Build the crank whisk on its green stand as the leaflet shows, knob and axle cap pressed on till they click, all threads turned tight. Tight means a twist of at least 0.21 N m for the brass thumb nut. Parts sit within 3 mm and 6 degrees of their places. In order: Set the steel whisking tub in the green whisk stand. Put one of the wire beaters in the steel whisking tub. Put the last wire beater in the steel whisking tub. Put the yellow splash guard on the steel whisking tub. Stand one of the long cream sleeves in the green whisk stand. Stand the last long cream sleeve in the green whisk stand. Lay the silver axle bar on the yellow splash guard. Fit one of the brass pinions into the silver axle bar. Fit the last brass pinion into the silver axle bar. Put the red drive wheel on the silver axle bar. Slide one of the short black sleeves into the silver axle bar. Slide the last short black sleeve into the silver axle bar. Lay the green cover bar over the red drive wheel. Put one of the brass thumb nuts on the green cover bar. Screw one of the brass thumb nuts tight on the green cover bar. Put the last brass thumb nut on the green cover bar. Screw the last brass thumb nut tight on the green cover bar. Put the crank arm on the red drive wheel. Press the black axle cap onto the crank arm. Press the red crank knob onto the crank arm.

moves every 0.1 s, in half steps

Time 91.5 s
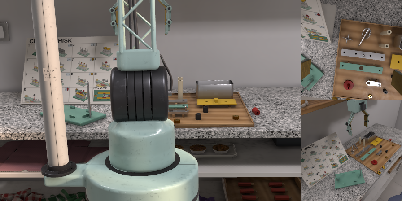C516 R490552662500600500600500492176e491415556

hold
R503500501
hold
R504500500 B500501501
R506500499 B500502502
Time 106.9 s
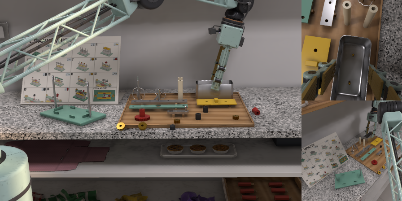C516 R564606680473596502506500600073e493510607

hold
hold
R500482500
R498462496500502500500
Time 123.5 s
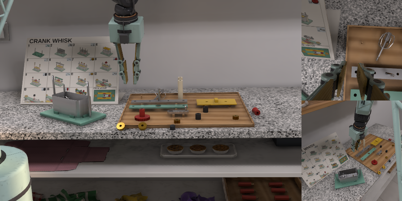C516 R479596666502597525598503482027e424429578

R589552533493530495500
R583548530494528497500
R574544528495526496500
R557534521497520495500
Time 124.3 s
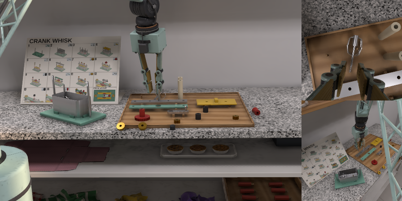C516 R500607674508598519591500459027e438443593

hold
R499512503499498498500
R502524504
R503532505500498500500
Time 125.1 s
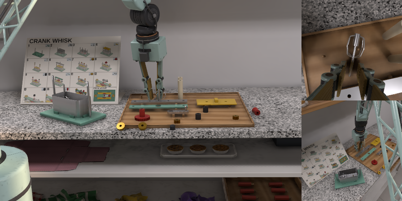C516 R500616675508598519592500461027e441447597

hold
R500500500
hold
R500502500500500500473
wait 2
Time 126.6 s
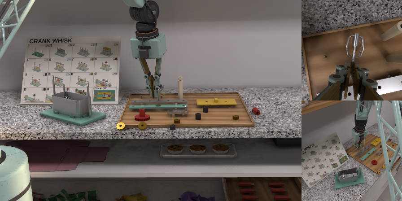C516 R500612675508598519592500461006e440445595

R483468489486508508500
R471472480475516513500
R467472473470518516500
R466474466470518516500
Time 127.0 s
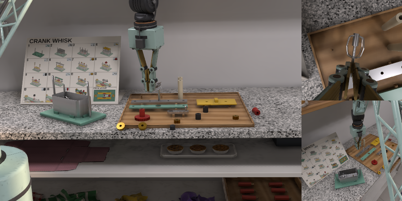C516 R495605671502600505588501452006e437444596

R465478457470518521500
R465478449472518524500
R467478443474518528500
R466480441475518530500
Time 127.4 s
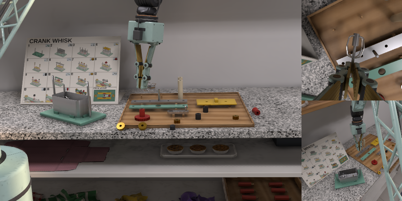C516 R488599661487598488580503440006e439446597

R466482439475518530500
R466482439474518528500
R466480439474518528500
R466480439474518528500
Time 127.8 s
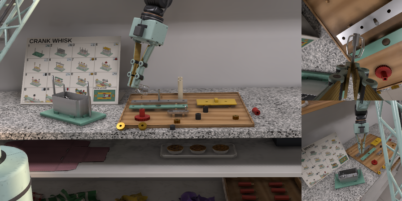C516 R481596650470592477572506431006e445449597

R468480438475518530500
R466480439473518531500
R466480439473518531500
R467480440475518530500
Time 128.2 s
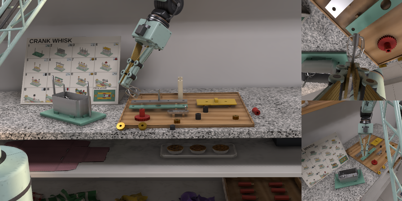C516 R473591635447578467559506419006e452453595

R467480440475518530500
R466480446475516530500
R461478462475516530500
R456476483478516530500
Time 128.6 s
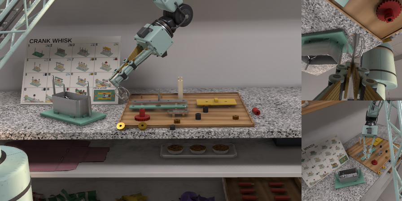C516 R465586624429561464547502412006e459457594

R451476518482516530500
R446474548486516528500
R435468561486516528500
R425464555490518531500
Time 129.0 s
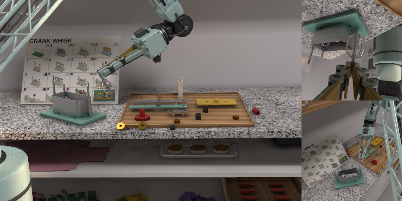C516 R454580631416543466538499407006e462463600

R428474535492522532500
R436488512493524533500
R450510496494524535500
R461530487494522535500
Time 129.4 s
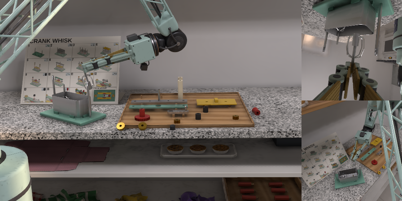C516 R439577635405521476524501403006e465468603

R470546482493520533500
R473554485493518529500
R484552491495512516500
R493544495498504505500
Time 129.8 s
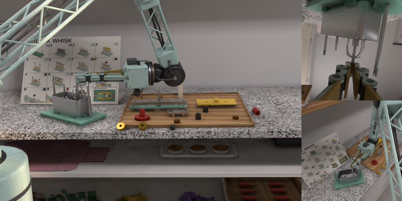C516 R434587632401499488512500401006e477483606

R498524496501500497500
R500508500
hold
hold
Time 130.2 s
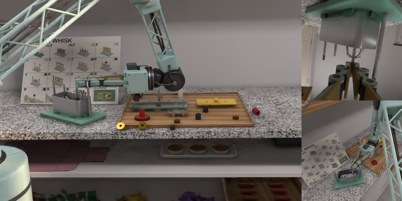C516 R434590632401500488512500401006e477485607

R499506498
R497514499
R500516500
R500512500
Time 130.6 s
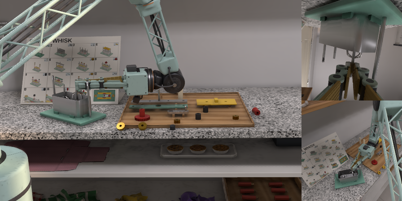C516 R433592632401500488512500401006e478487607

R500506500
hold
hold
hold
R500514500
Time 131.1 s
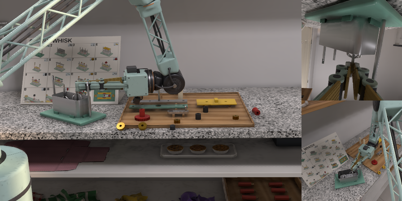C516 R434593632401500488512500401006e478487607

R500526500
R500528500
R500520500
R498512501
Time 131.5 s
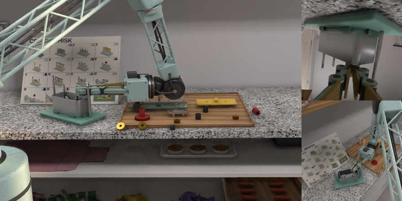C516 R434599632401500488512500401006e480491609

hold
hold
R500500500500500500510
R500500500500500500509
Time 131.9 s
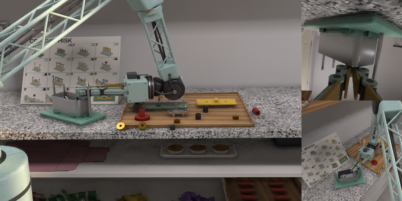C516 R434599632401500488512500401006e480492609

hold
hold
hold
hold
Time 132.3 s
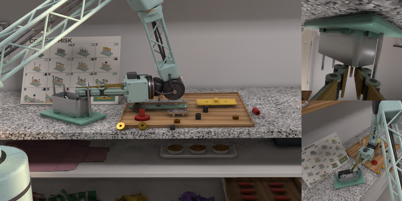C516 R433599632401500488512500401015e480492609

R500480500
R504462500499500498500
R522454502500502491500
R543460508500502484500
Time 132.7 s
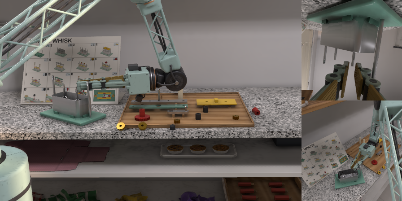C516 R437592632401505489511499401015e478485606

R570480512501502477500
R588502515502502470500
R600514516501502465500
R598516517500504463500
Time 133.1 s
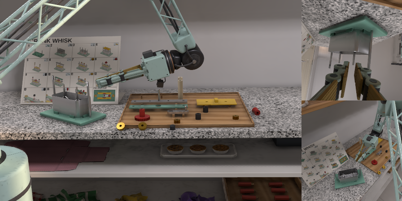C516 R456591636404528490509498400015e478478598

R598518517500504463500
R600516516500504463500
R599516519502504462500
R598516517502504462500
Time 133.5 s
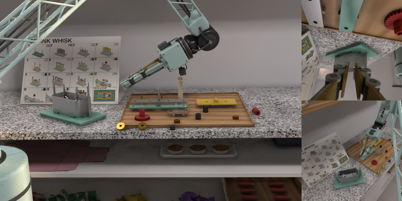C516 R478595640414551493506497400015e479474593

R598516517501504461500
R600516516501504461500
R600516516501504461500
R601518518501504461500
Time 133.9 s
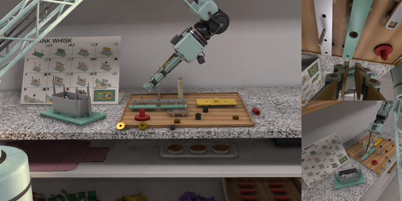C516 R499598643430571495502496400015e479472590

R599516519501504461500
R601516518500502459500
R601516518502502458500
R599516519502504458500
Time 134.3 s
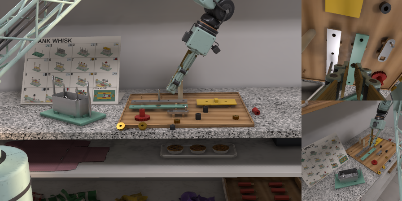C516 R521601647451587497499496400015e478471590

R601516518502504458500
R601516518502504458500
R601516518502504458500
R599516519500502459500
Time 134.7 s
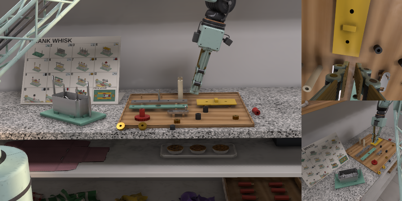C516 R543604651475597499495498400015e477470590

R594516517501502461500
R586514515500502463500
R568508511502502470500
R544508510501502477500
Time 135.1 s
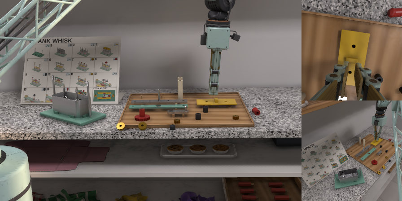C516 R559606654495600499494499400015e477471591

R523506504
hold
hold
hold
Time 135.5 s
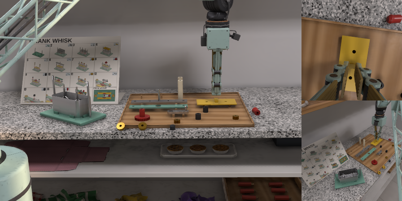C516 R561606654499600499493499400015e476470592

R500502500501500497537
hold
hold
R500500500
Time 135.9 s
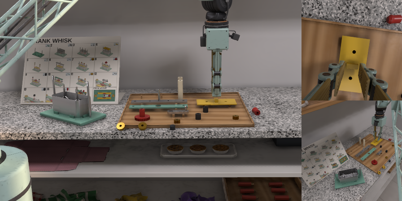C516 R561606654500600500493500400042e476469591

hold
hold
R500502500
R499514498
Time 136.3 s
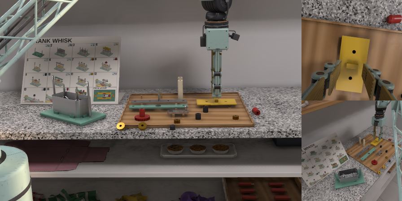C516 R561607654500600500493500400052e476469591

R499524498
R501528497
R500524500
R500514500
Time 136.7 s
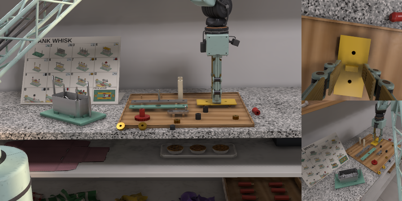C516 R560612654500600500493500400052e477471592

hold
hold
hold
R500500500500500500460
R500500500500500500460
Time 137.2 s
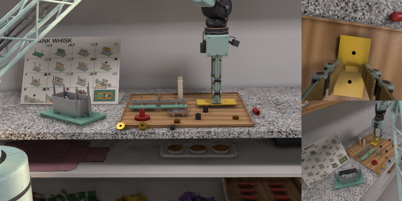C516 R560612654500600500493500400052e477471592

R500500500500500500460
hold
R500500500500500500460
hold
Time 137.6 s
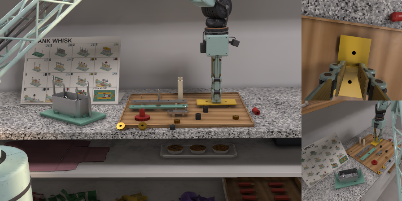C516 R560612654500600500493500400031e477471592

hold
hold
R490484499
R476466497500504500500
R446452493500508500500
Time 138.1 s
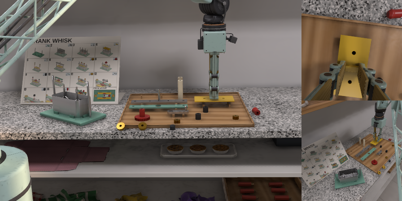C516 R557608653501600500491500400031e475468591

R423454492500510500500
R406450490498512501500
R400448489497512504500
R397450488497514504500
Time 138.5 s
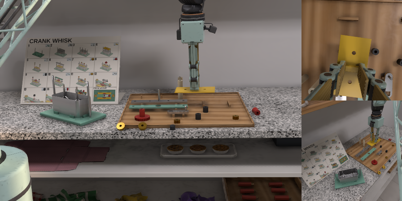C516 R537597651502600501482501402031e460452587

R396452489498514505500
R396456489498514505500
R395460487497512506500
R393466488496512505500
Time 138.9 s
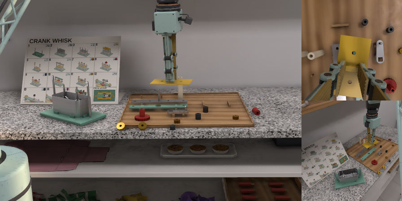C516 R514588648502600501472501404031e443439581

R393468488497512504500
R391474489498514505500
R390476487498514505500
R391478489498512505500
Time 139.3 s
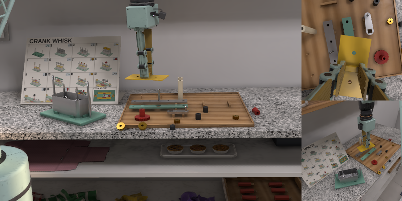C516 R490583645503600501462501407031e427429575

R390478487498512505500
R389478488498512505500
R389478488498512505500
R389478488498512505500
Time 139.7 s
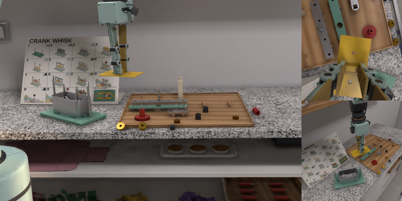C516 R466578642503600501454502411031e412422568

R391480489498514505500
R389480488498514505500
R389482488498512505500
R389492488498512505500
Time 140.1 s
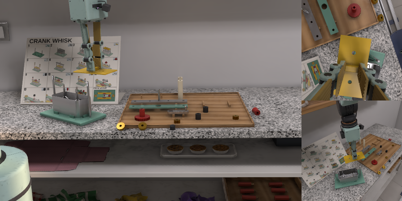C516 R443574640503600500445502416031e398416559

R391506489498514505500
R401524490499514507500
R418536492501510506500
R450542496499506507500
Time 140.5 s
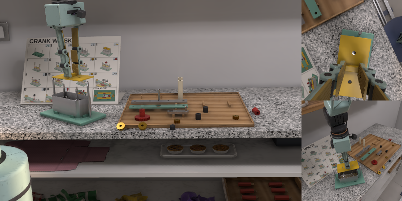C516 R423580637502600500438502421031e390414557

R477538499
R496524502500502504500
hold
hold
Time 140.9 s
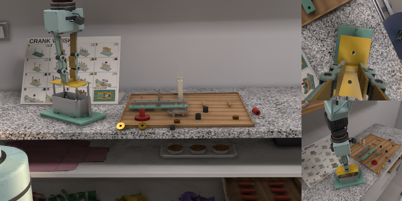C516 R422584637500600500437500422031e391415560

R500500500
hold
R500508500
R501514502
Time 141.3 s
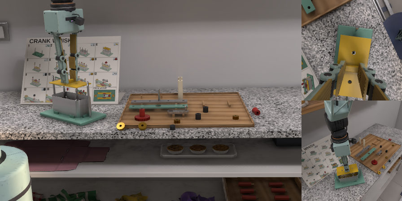C516 R422585637500600500437500422031e391416561

R501516502
R500510500
R500506500
hold
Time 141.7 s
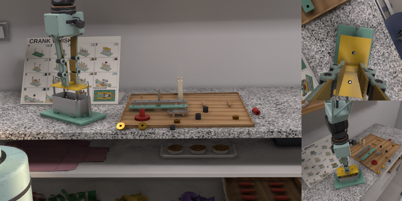C516 R422587637500600500437500422031e392416563

hold
hold
R500512500
R500524500
R501534502
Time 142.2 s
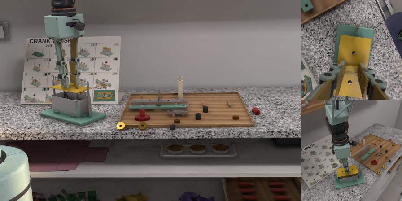C516 R422590637500600500437500422031e393417565

R500532500
R500528500
R499520498
hold
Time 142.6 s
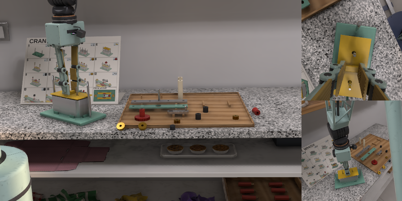C516 R422596637500600500437500422031e395419570

R500502500
hold
hold
R500502500500500500515
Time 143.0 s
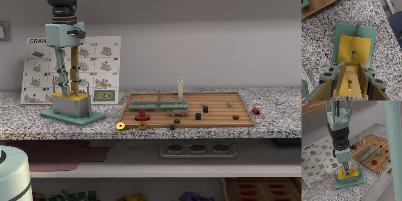C516 R422596637500600500437500422031e395419570

hold
hold
hold
hold
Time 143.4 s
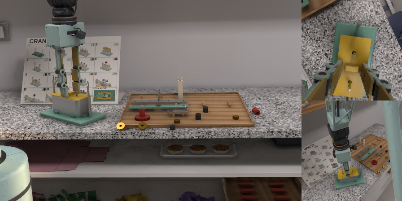C516 R422597637500600500437500422046e395419570

hold
R500478500
R505456502500498500500
R524440507498492496500
